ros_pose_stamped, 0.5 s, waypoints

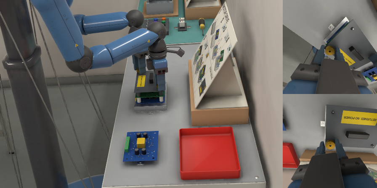R 400 36 108, -1 0 -100, -29 96 0, 36. L 303 183 109, 0 0 -100, 57 -82 0, 36. Base. Camera 568 -1592 987, -13 86 -49, 99 10 -9
right_pose: {position: {x: 0.3998, y: 0.0359, z: 0.1076}, orientation: {x: 0.148, y: -0.989, z: 0.002, w: 0.003}}
right_gripper: {position: 0.0360}
left_pose: {position: {x: 0.3032, y: 0.1831, z: 0.1086}, orientation: {x: -0.954, y: -0.300, z: 0.001, w: 0.001}}
left_gripper: {position: 0.0359}
base: {forward: 0.0000, left: 0.0000, turn_left: 0.000}

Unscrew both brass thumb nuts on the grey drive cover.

right_pose: {position: {x: 0.3996, y: 0.0365, z: 0.1075}, orientation: {x: -0.383, y: -0.924, z: 0.000, w: 0.003}}
left_pose: {position: {x: 0.3032, y: 0.1830, z: 0.1086}, orientation: {x: -0.972, y: 0.235, z: 0.000, w: 0.001}}
